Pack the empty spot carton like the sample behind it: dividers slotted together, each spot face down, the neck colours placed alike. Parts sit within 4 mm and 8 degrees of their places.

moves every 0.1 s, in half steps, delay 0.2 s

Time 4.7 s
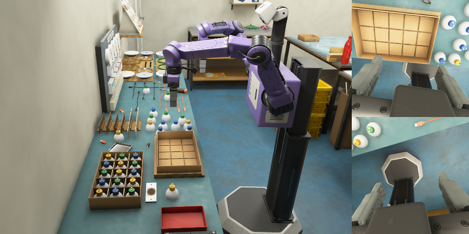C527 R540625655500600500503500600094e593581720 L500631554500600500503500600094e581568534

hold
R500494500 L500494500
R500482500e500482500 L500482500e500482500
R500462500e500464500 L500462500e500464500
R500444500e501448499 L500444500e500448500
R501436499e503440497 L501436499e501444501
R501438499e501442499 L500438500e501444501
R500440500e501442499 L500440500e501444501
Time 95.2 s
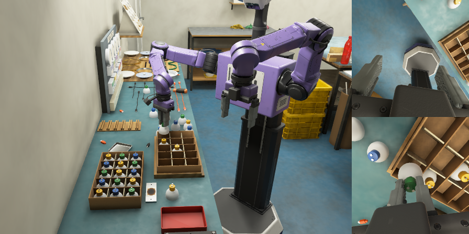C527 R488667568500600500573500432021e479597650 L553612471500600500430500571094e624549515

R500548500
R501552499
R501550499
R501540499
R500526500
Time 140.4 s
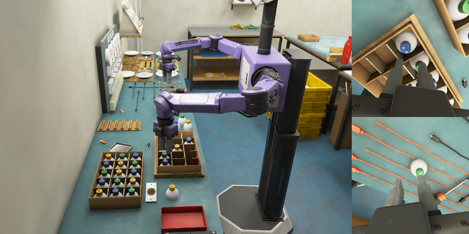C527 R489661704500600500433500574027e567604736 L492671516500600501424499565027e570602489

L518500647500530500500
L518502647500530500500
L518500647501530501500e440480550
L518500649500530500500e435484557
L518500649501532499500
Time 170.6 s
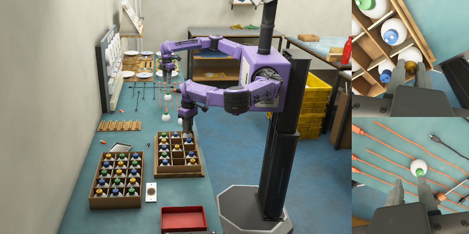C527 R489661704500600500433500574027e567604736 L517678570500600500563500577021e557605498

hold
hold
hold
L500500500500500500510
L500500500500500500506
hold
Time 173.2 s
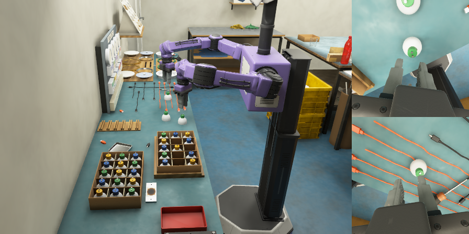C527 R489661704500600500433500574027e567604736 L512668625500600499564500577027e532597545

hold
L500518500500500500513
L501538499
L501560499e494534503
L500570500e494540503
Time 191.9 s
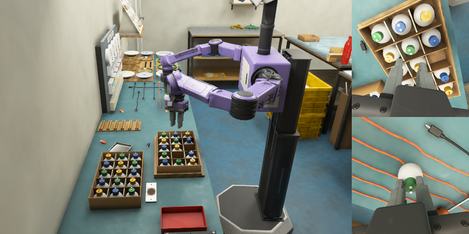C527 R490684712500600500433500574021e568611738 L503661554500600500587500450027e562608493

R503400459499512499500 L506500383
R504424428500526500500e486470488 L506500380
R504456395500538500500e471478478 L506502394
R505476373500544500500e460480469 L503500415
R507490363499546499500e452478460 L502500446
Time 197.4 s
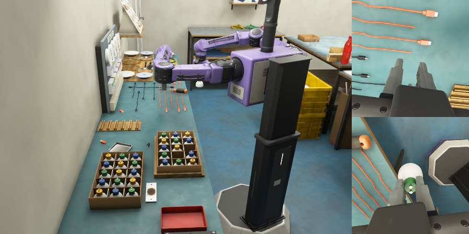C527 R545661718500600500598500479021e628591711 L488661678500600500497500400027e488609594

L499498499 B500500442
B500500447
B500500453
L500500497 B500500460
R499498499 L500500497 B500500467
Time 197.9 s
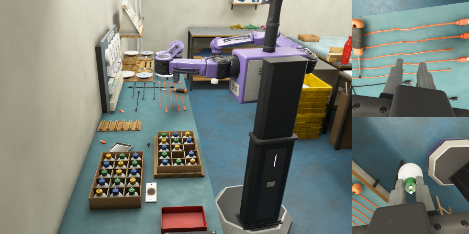C527 R569661733500600500591500459021e650591708 L504661705500600500475500403027e487609626

B500500473
L499500499 B500500480
R499500499 L499500499 B500500488
R497500500 L497500497 B499500495
B496500500
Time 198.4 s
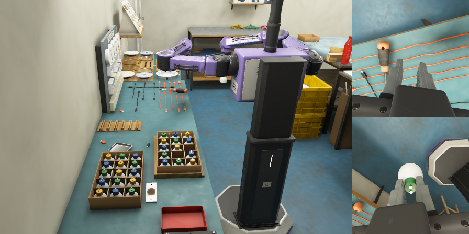C527 R586661739500600500585500447021e661591704 L518661721500600500462500407027e489609642

B489500501
B481500501
B472500500
R502496493 B465500500
B458500500
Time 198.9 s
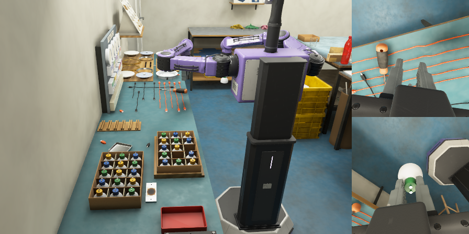C527 R587662735500600500584500446021e661591699 L518662717501600500461500408027e489609638

B452500501
B446500501
B441500501
B437500500
B433500500
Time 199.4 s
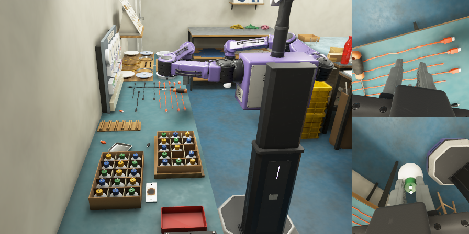C527 R588662712500600500584500446021e663591676 L520661693500600500462500408027e491609614

B430500501
B429500501
B428500501
B428500501
B429500501
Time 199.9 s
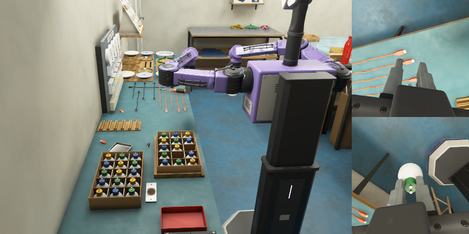C527 R591661675500600500584500446021e666591640 L523661657500600500462500408027e494609578

B432500501
B435500501
L500500503 B438500501
B442500500
B448500500
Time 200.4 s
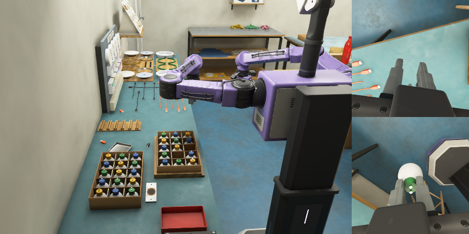C527 R593661637500600500584500447021e668591602 L525661619500600500462500407027e497609540

B455500500
B461500501
B468500500
B476500500
B484500500
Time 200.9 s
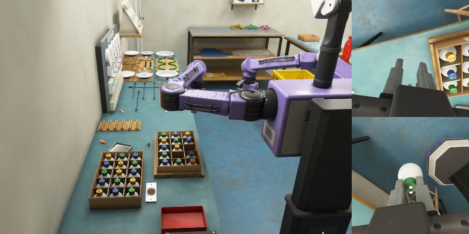C527 R595661610500600500585500447021e670591576 L527661592500600500462501407027e499609513

B492500500
B498500503
B500500512
B500500524
R497498497500498500500 L499500496 B500500536
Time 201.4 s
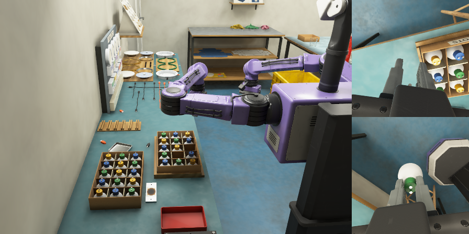C527 R596661603500600500585500447021e671591568 L528661584500600500462500407027e499609505

B500500547
L496500496 B500500556
R499500499 B500500563
L499500499 B500500570
B500500575
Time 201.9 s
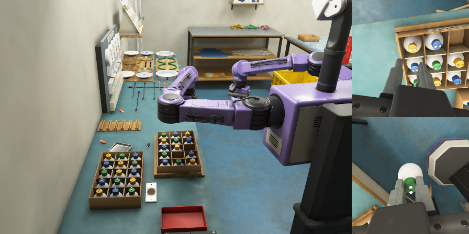C527 R578661596500600500592500460021e658591572 L514661568500600500476500403027e497609486

B500500578
L500498497 B500500579
B500500578
R500500500 B500500576
B500500572
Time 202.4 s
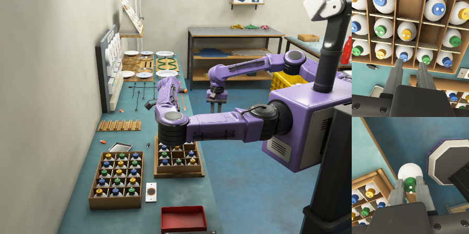C527 R548661576500600500599500487021e631591575 L493661531500600500504500400027e501609447

B500500566
L501500501 B500500558
R501498501 B500500548
R503498503 B500500538
B500500527
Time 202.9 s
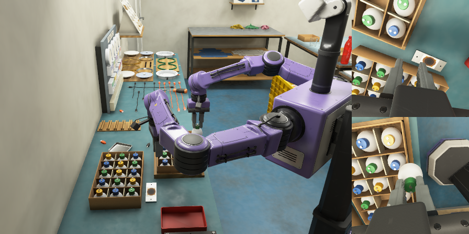C527 R527661553500600500599500511021e606592571 L485661496500600501527500404027e513609414

L501500504 B500500516
R501500504
hold
hold
L501498501
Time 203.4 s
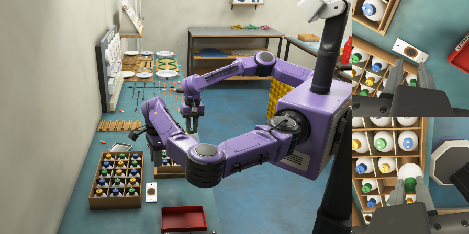C527 R520661541500600500598500522021e598591569 L484661480500600501538500407027e519609404

hold
hold
hold
R499518499
R496536496
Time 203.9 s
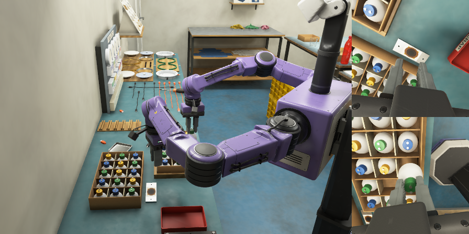C527 R520661541500600500598500522021e598591569 L484661481500600500538500407027e519609404

R495550494
R495552494
R496550496
R499546499
R499548499e494530500
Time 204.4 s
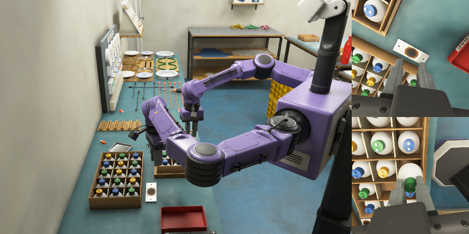C527 R519667541500600500598500522021e597595568 L484661481500600500538500407027e519609404

R500552500e496532501
R499548501e494532500
R499540501
R500526500
hold
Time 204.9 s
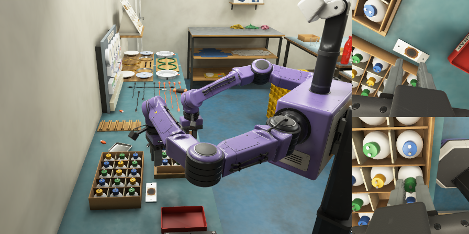C527 R519678541500600500598500522021e595600567 L484661481500600500538500407027e519609404

hold
hold
R500500500500500500510 L500500500500500500503
R500500500500500500506
hold
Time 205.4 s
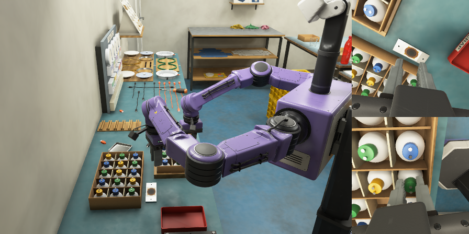C527 R519681541500600500598500522021e595602567 L484661481500600500538500407027e519609404

hold
R500496500 L499500496
R500476500 L488502478500498500500
R504452502 L475504452500494500500
R521428508500494500500 L456506420500490500500
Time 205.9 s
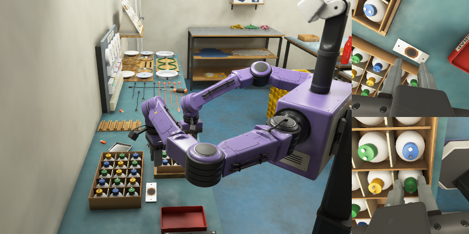C527 R519681541500600500598500522027e595602567 L484661480500600500538500407030e519609404

R542418516500486500500e538442547 L445508396500488500500
R575428528500474500500e558442575 L435508380500486500500
R602448539500464500500e576448591 L430510374500486500500
R620466547499460499500e590456597 L427510371499484501500
R628474550499456499500e598466595 L429510370499484501500
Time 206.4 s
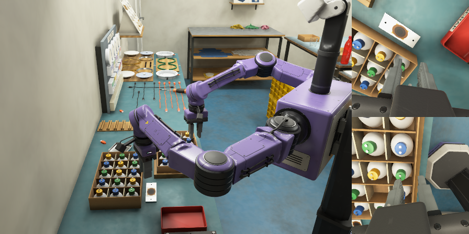C527 R526668543499600500595501530027e600593573 L474663463501600501544500410030e524610397

R630478549500456497500e605472588 L427510368499484501500
R627480546500456497500e604482578 L429512367499484501500
R612482541500462497500e595488562 L427512368499484501500
R591486533500470497500e579494547 L427512368499484501500
R557492521 L427512368499486501500
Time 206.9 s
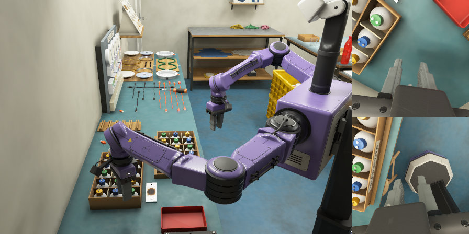C527 R551663553499600500582501557027e620586592 L459665437500600501554500416030e530611391

R529498511500490497500 L427512368499486501500
L427512368499486501500
L429510373499484501500
L436508390499486501500
R501500501500500500500 L450506413499488501500
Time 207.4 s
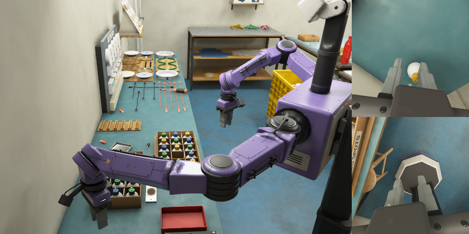C527 R560661556500600500576500565027e630585598 L445667410501600501562500422030e528611393

L468502445
hold
hold
hold
hold
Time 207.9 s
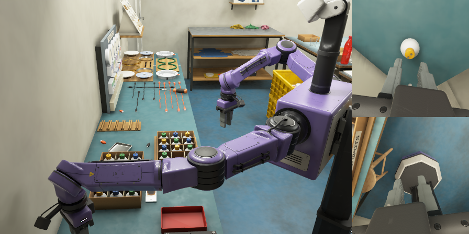C527 R560661556500600500576500565027e630585598 L437669396501600501567500426030e520610402

hold
hold
L500518500500500500510
L501538501
L501560501
L500570503
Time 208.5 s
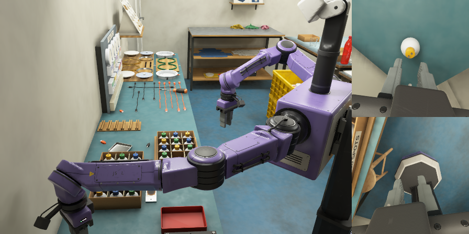C527 R560661556500600500576500565027e630585598 L437669396500600500567500426040e520610403

L500568503
L501556501
L501536499
hold
hold
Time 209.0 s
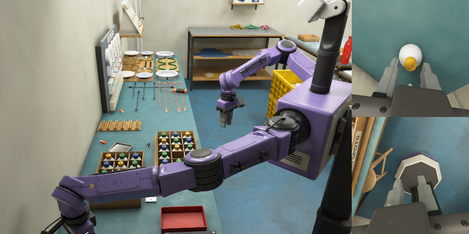C527 R560661556500600500576500565027e630585598 L437682396500600500567500426040e519613404

hold
hold
L500500500500500500477
hold
hold
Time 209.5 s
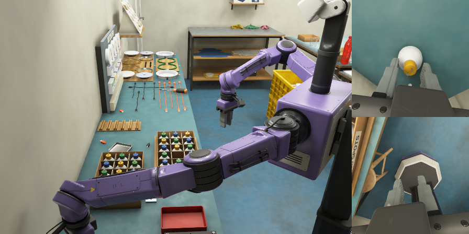C527 R560661556500600500576500565027e630585598 L437684396500600500567500426039e519614405

hold
L500496500
L500476500
L501448501
L503412506
L508390514500498500500
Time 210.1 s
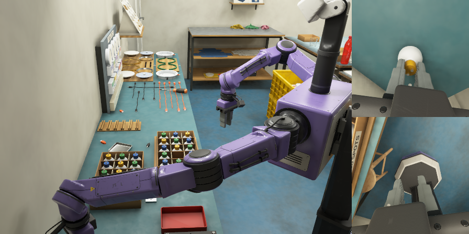C527 R560661556500600500576500565027e630585598 L437682396500600500567500426021e519614405

L524400543500488500500
L541426574500476500500
L555458601500466500500
L563480619500462500500
L568492627501460499500
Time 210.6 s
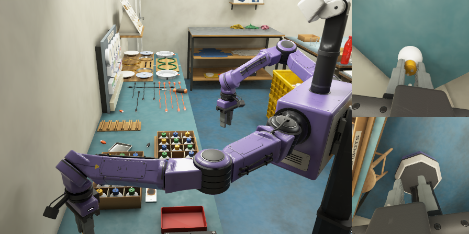C527 R560661556500600500576500565027e630585598 L440665403500600500573500431021e523610398

L571498630500460497500
L570500632501458499500
L570500632501458499500
L571502630501458499500
L571502630501458499500
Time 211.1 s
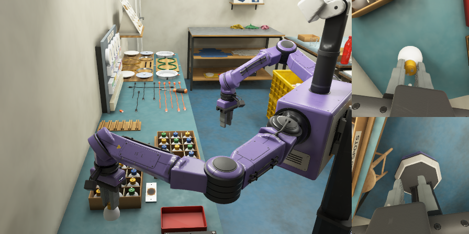C527 R560661556500600500576500565027e630585598 L453663428499600500589501454021e529611392

L573502632500460497500
L573502632500460497500
L571502633501460499500
L570502632501458499500e466494540
Re500504500 L571500630501458499500e463496548
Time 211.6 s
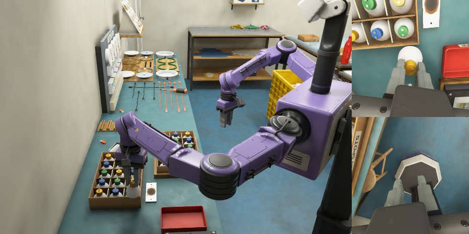C527 R560661556500600500576500565027e630585598 L467663454500600499598500481021e527610394

L570500629501460499500e458494555
L570500629501460499500e456494562
L570500629501460499500
L570500629500458500500
L570500629500458500500
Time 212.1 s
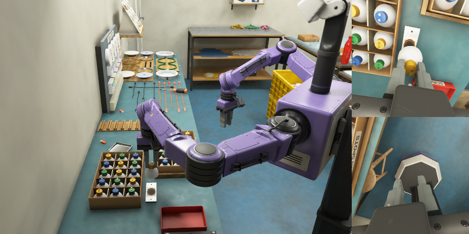C527 R560661556500600500576500565027e630585598 L480663478500600500600500506021e519609404

L568500630501458501500
L568502627501460501500e466486599
L567506626503460500500e472488605
L566512622501462499500e477494608
L557516606501466499500
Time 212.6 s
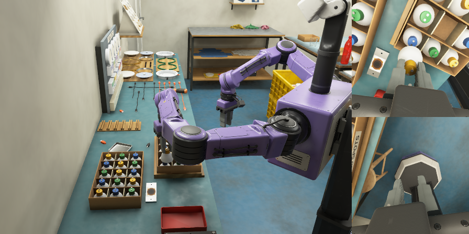C527 R560661556500600500576500565027e630585598 L495663507499600499593501537021e511606422

L546518585500472500500
L528514553501482501500
hold
hold
L501502501501498499500
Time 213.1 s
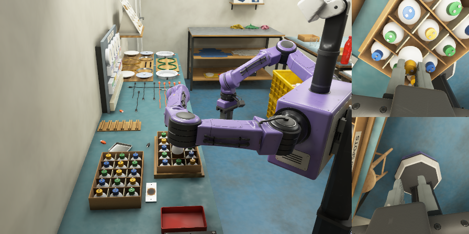C527 R560661557500600500576500565027e630585598 L504666525500600499584501555021e508604441

hold
hold
L501514499
L503528497
L503538497
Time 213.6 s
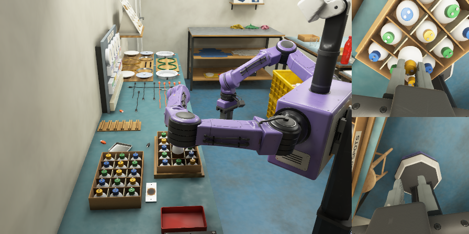C527 R560661556500600500576500565027e630585598 L505667525500600500583500556021e507605442

L501542499
L500548500
L500552500e498528504
L500548500
L500540500
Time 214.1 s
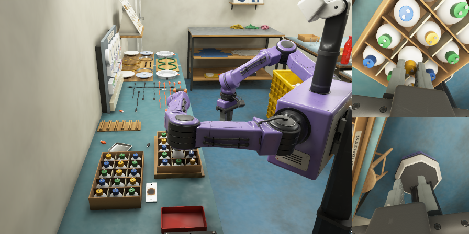C527 R560661556500600500576500565027e630585598 L505674525500600500583500556021e507607442

L499526501
L500514500
hold
hold
L500500500500500500510
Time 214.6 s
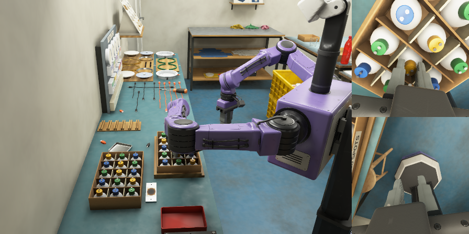C527 R560661556500600500576500565027e630585598 L505681525500600500583500556021e507611443

L500500500500500500506
hold
hold
L500496500
L500480500
L501458499
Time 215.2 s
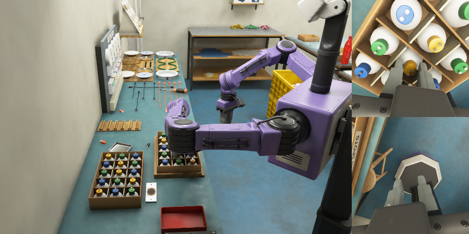C527 R560661556500600500576500565027e630585598 L505681525500600500583500556027e507611443

L504428499
L511406498e502464493
L521390497
L533386494
L540386493
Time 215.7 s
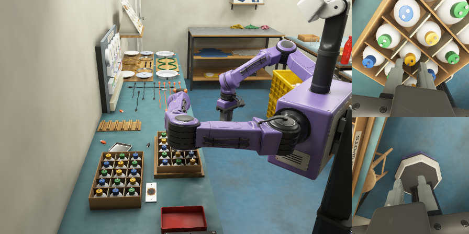C527 R560661556500600500576500565027e630585598 L505672525500600500583500556027e507606442

L544390492e509448495
L540406493e509456498
L533426494e508464500
L520454495e506478500
hold
